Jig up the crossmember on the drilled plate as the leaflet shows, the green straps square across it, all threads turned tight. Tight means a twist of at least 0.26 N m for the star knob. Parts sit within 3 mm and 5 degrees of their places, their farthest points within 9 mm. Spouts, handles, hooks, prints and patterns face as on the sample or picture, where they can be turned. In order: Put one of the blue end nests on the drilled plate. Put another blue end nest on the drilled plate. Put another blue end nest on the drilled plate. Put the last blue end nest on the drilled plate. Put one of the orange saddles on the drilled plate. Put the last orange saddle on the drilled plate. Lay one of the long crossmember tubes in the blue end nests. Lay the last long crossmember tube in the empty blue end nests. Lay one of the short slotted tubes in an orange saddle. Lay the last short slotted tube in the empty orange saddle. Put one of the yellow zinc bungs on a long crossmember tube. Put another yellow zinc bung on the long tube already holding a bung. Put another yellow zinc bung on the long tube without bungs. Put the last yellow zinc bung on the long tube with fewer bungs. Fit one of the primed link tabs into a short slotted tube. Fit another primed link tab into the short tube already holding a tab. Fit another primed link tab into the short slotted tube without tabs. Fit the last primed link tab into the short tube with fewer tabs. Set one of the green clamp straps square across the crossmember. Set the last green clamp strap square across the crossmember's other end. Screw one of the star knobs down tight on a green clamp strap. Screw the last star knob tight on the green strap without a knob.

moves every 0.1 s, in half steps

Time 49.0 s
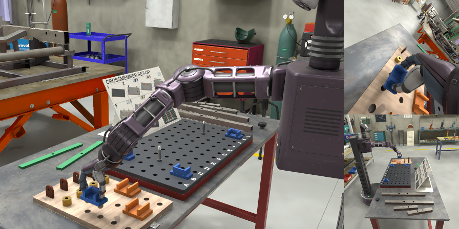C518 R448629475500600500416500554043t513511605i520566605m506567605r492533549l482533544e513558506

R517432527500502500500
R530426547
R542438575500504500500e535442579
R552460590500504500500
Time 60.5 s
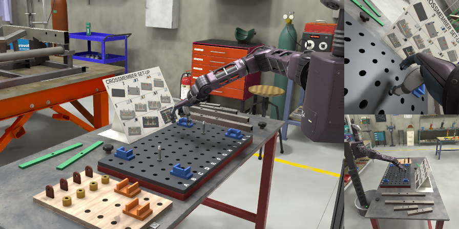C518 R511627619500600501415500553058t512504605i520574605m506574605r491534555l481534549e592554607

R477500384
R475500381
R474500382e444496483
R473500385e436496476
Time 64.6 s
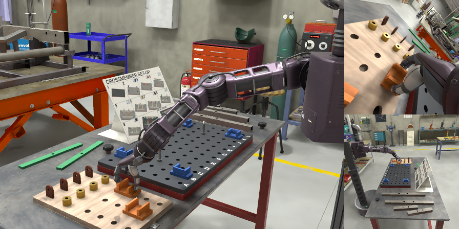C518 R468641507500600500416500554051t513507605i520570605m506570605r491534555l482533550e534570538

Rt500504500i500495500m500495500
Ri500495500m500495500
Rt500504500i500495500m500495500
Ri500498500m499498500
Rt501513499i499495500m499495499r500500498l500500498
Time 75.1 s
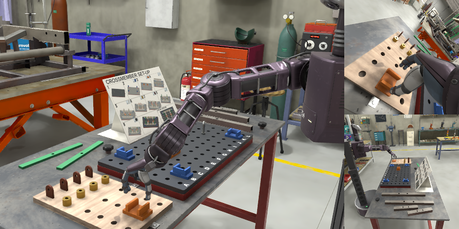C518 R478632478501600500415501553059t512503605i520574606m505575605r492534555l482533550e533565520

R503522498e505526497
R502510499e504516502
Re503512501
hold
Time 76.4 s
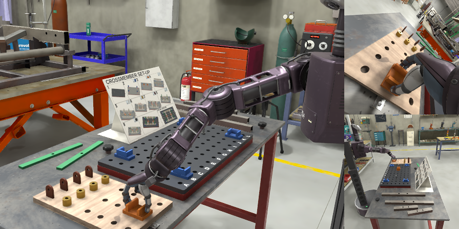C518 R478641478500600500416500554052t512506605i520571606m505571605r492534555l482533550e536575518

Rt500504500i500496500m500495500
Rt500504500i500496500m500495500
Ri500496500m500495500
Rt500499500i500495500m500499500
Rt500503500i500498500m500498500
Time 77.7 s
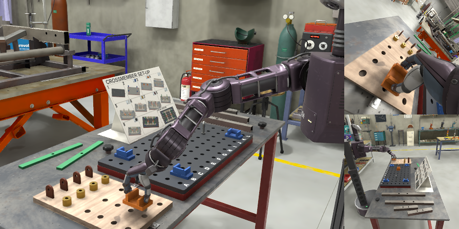C518 R478632478499600500416500554043t513511605i519566605m505566606r492534551l482533546e534569521

R502488499r500500498l500501498
hold
hold
R502474499500498500500r499501499l500501499e495474503
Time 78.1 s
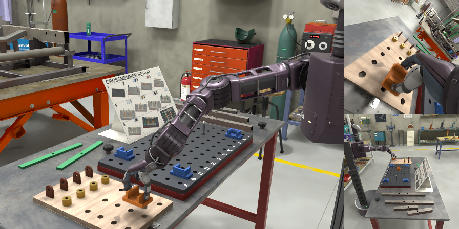C518 R478631478499600500416500554043t513511605i519566605m505566606r492534549l482534544e534568521

R506448499500496500500e490450511
R516422499500486500500e487422529
R528418504500474500500
R538434504500466500500t500524495m500488496r500501499l500500499
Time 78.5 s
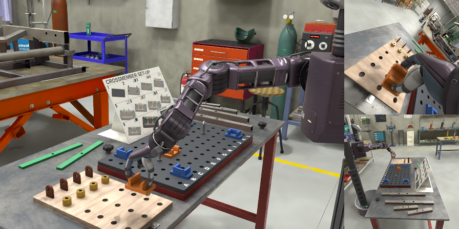C518 R480621477499600500413500549043t513511605i519566605m505566606r491534548l482535543e532556526

R543462504500460500500
R543484501502458499500
R545492500502458499500e503474546
R545498500499458498500e504474545
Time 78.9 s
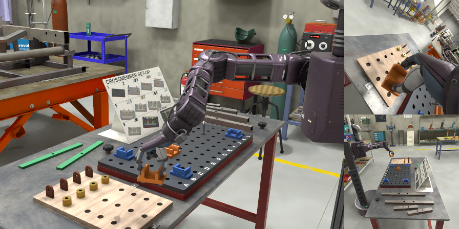C518 R488614478499600500403499523043t511511605i520565605m505566605r491535547l482535543e531550536

R546498502499458498500
R546498502500458500500
R543496501500458500500
R545498500500456500500
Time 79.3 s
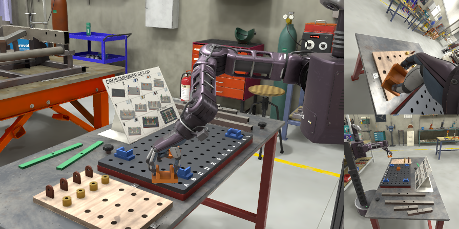C518 R498614479499600500400499491043t511511605i520565605m505566605r491535547l482535543e533547545

R545498500500458500500
R546498502500458500500e509488537
R543498501500458500500e508488532
R545498500500458500500t503524495r500501500e509490530
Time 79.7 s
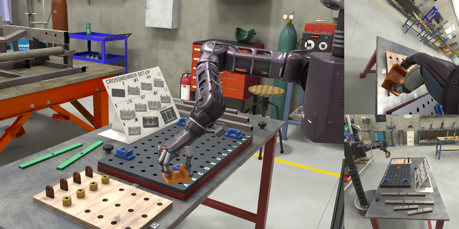C518 R506614479499600499407499462043t511511605i520565605m505566605r491535547l482535543e534546552

R545502500502458499500e509494530
R542506502502460499500e509496525
R536512501500466500500e506500517
R526524500500476500500
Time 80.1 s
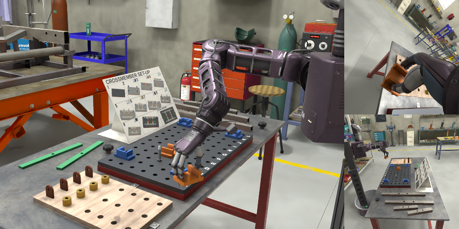C518 R513615480499600500419499441043t512510605i520565605m505565605r492536547l482535542e536545557

R518532498499484498500
R511522498
R504508500500498500500
R503500498
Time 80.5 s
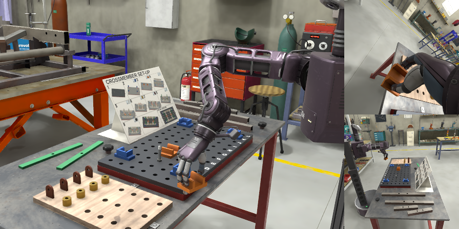C518 R516620480500600499425499433043t512510605i520565605m505565605r492536547l482535542e536548558

hold
hold
hold
hold
B501496498
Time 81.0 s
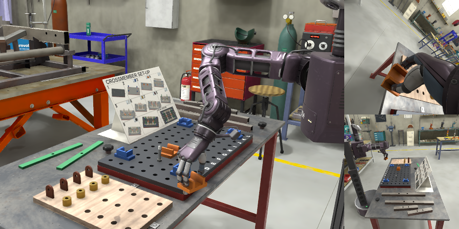C518 R516620480500600499425499433043t512510605i520565605m505565605r492536547l482535542e536548558

B503488496
B505479493
B506471490
B508463486
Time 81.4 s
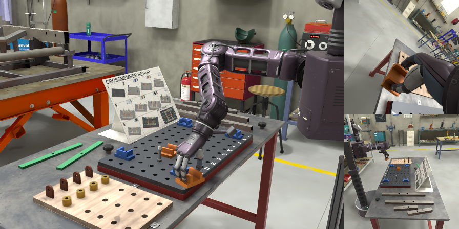C518 R515620487500600500424499435043t512510605i520565605m505565605r492536547l482535542e536548567

B509456484
B511450482
B512445480
B512441479
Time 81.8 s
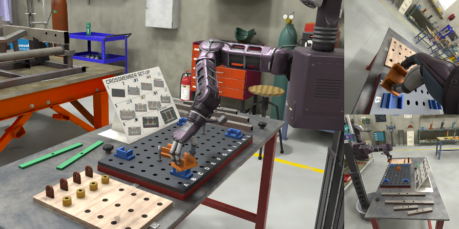C518 R512620513499600499421499438043t512510605i520565605m505565605r492536547l482535542e536548593

Rt500524495m500488497 B512438478
B513435476
B513435476
B513435477
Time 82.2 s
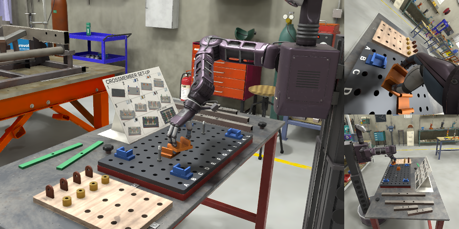C518 R509620553499600499417499445043t511511604i520565605m505566605r492536547l482535542e540548626

B514436477
B513439477
B512442479
Rt503524495 B511447481
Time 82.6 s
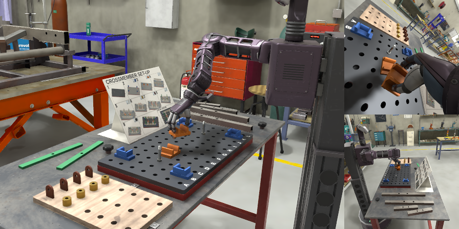C518 R509620587500600499413499450043t511511604i520565605m505566605r492536547l482535542e545548658

B510453483
B508460485
B507466488
B506475491
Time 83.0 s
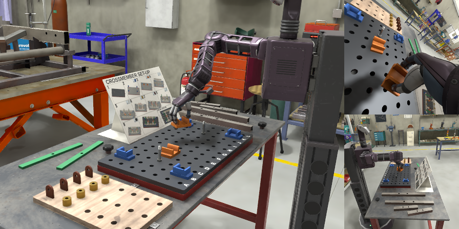C518 R511620610499600499411499454043t512510605i520565605m505566605r492536547l482535542e549548680

B504484494
B502492497
hold
hold
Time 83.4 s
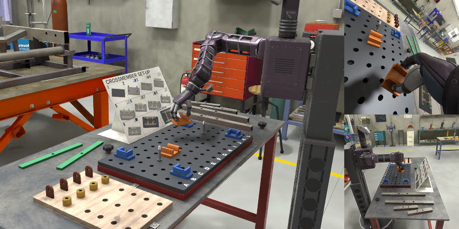C518 R511620616499600499410499455043t512510604i520565605m505566605r492536547l482535542e550548685

hold
R501498502
hold
hold
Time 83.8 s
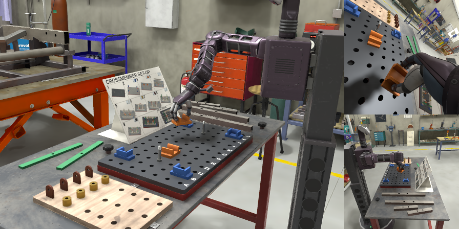C518 R511620616499600499411499455043t512510605i520565605m505566605r492536547l482535542e551548685

hold
R508490495500492500500
R517482494500484500500
R528480492500474500500
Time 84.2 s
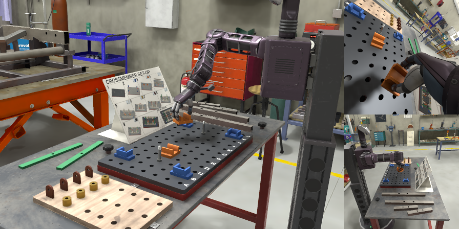C518 R513618615499600499414499449043t512511605i520565605m505566605r492536547l482535542e551547686

R536486489500466500500
R542492488500460500500
R542500488500458500500
R542510488500458500500
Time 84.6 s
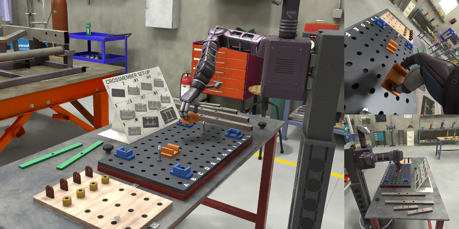C518 R520617614499600499428499430043t512511605i520565605m505566605r492536547l482535542e553543688

R539524490500460500500e498490497
R531542490500468500500e492514491
R522556491500478500500e490536492
R515554493500488500500
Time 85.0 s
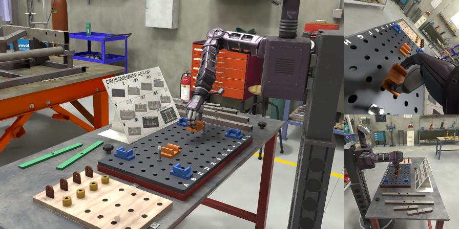C518 R526625612499600499445499416043t512511604i520565605m505566605r492536547l482535542e552546687

R508538497
R503522498
R501510497
hold
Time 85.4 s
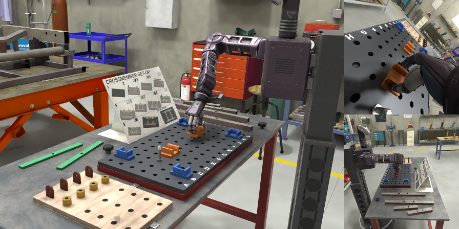C518 R527631612499600499447499415043t512510604i520565605m505566605r492536547l482535542e552551687

R501500497
hold
hold
Rt503524496
hold
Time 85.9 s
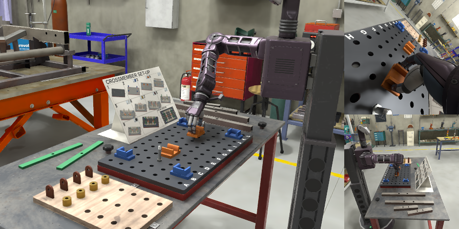C518 R527631612499600499447499415043t512510605i520565605m505566605r492536547l482535542e552551687

hold
R500500496
R499504494502502499500
R499508494
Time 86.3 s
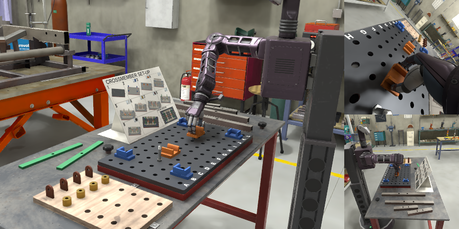C518 R527632611500600499447499415043t513510605i520565605m505565605r492536547l482535542e551552686

R501510497500502500500
R502514499
R502516499
R501516497
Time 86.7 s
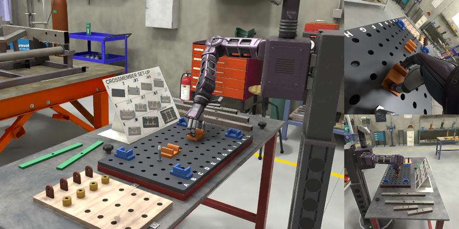C518 R527635611500600499446499416043t513510605i520565605m505565605r492536547l482535542e551555687

R501514497
hold
hold
hold
R502502499t501519497i500491499m500491498
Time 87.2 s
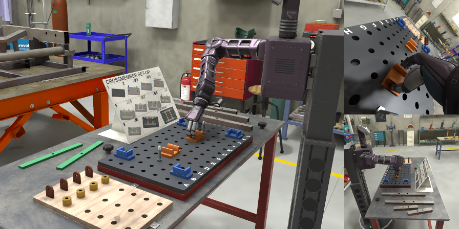C518 R527636611500600499446499416044t513510605i520566606m506566606r492536547l482535542e551556686

Rt500506500i500497500m500497500
Rt500499500i500501500m500501500
Rt500497500i500503500m500503500
Rt500495500i500505500m500505500
Rt500494500i500507500m500507500r500500501l500499503
Ri500505500m500507500r500498505
Rt500499500m500506500r500499504l501499505
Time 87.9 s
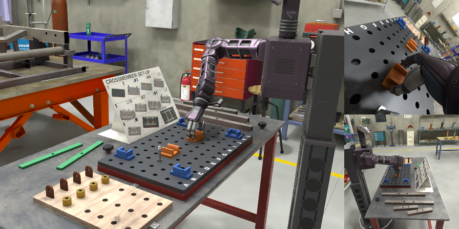C518 R527637612500600499446499416057t513504605i520573606m505573605r492535549l481534545e551557687

R501496497t500504500i500497500m500497500r500498507l501499506
R501478497t500510500
R499460503
R495456534t500502500i500496500m500495500
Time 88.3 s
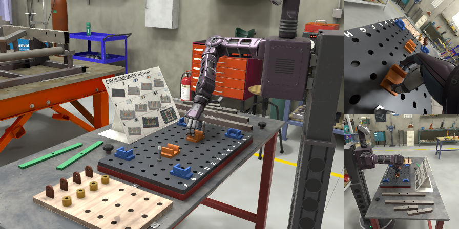C518 R527633612500600499446499416048t513510605i520571606m505570605r492533556l482533550e552553687

R489464568t500496500m500496500
R485478597i500496500
R484488602t500509499m500497499r500500499l500500499
R487496581t500503500m500499500r500501500
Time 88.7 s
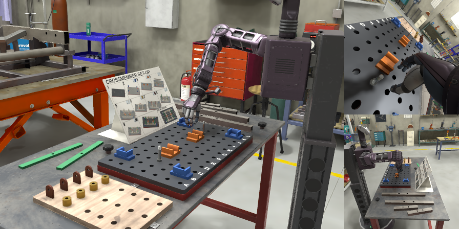C518 R524628629500600499446499416045t513509605i520566606m505566605r492533556l482533550e558540694

R491498550t500504500
R497498533
R499500532e508482502
R499500532r500499500e515494512
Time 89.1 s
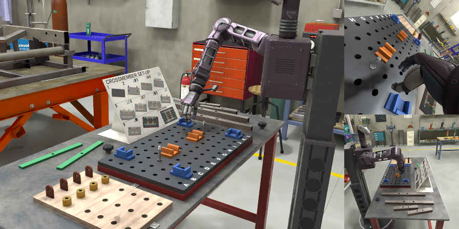C518 R523628638500600499446499416041t513513605i520566606m505566605r492534556l482533550e560535694

R497500533503500501500e521504522
R497500537e533524538
R503500562e574564574
R512500591l500500501e612592593
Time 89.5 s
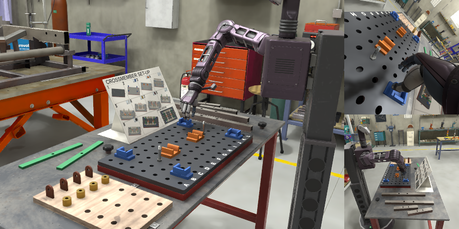C518 R522628646499600500446500416041t513513605i520566606m505566605r492533556l482533550e568540702

R525500612e625586582
R538498610500498500500
R547498602
R557500594
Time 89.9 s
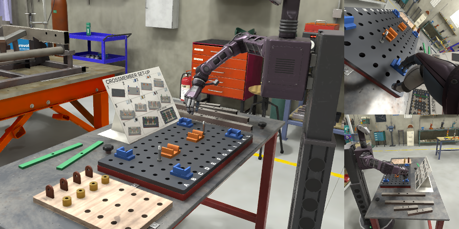C518 R528628666500600499446499416041t513513605i520566606m505566605r492533556l482533550e591552715

R563502590
R570504586
R571512583
R566524575502498499500
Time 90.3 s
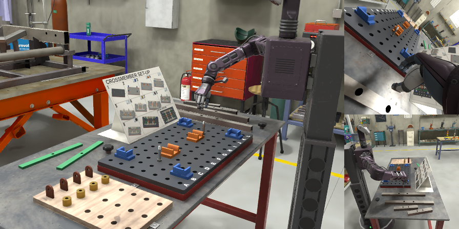C518 R542629686499600499446499416041t513513605i520566606m505566605r492533556l482533550e610555719

R549536556
R533542538e514506500
R517540520
R507532507
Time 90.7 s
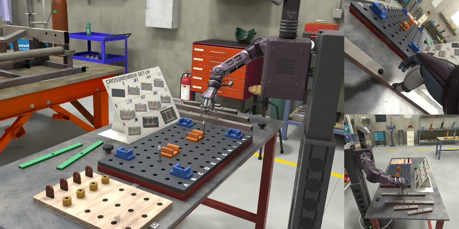C518 R550636695500600500447500415041t513513605i520566606m505566605r492533556l482533550e615557719

R502520499
R499510498
hold
hold
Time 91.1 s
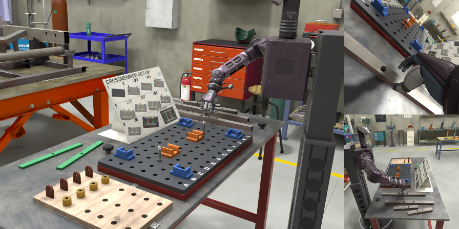C518 R550639696500600500447500415041t513513605i520566606m505566605r492533556l482533550e614558719

R501500497
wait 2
R499500498
R499510498
R497522499
R497532499
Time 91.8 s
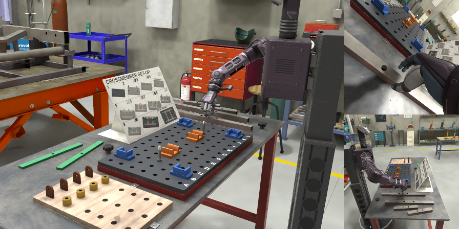C518 R550641696500600500447500415041t513513605i520566606m505566605r492533556l482533550e613558719

R497536499
R499532498
R501524497
R501512497
